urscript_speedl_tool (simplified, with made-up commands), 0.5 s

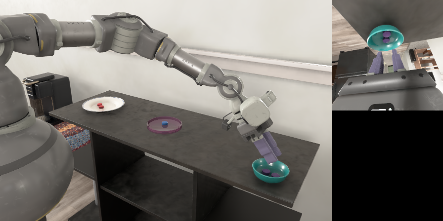R 293 425 691, 52 77 -37, 57 0 82, 27. Camera 1137, 0 38 92, 100 1 0

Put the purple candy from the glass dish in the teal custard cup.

speedl(in_tool([-0.014, 0.000, -0.129, 0.00, 0.00, 0.00]), a=5)
rq_move(10)
